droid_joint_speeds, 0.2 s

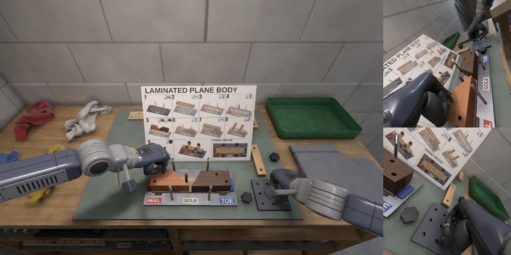R joints 84 81 -125 122 23 -47 71, 384 -282 47, 0 0 -100, 100 -4 0, 0, tips 18 35 106, 19 54 108, 7 44 66, -10 42 59, -22 41 54. L joints 61 81 -111 112 73 -26 4, 432 93 106, 9 -18 -98, -60 78 -20, 0, tips 21 -43 80, 18 -44 123, 6 -43 74, -10 -41 66, -22 -39 60. Torso joints 642. Base. Head 0 46. Camera 108 -2 645, 70 0 -72, 0 -100 0

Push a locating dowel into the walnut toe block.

[0.00, 0.00, 0.00, 0.00, 0.00, 0.00, 0.00, 1.00, 0.000, 0.000, 0.000, 0.000, 0.000, 0.000, 0.000, 0.000, 0.000, 0.000, 0.000, 0.000, 0.000, 0.000, 0.000, 0.02, 0.01, -0.01, 0.01, 0.03, 0.01, -0.03, 1.00, 0.000, 0.000, 0.000, -0.001, -0.006, 0.003, 0.000, 0.000, 0.000, 0.000, 0.000, 0.000, 0.000, 0.000, 0.000, -0.001, 0.000, 0.000, 0.00, 0.00, 0.00]
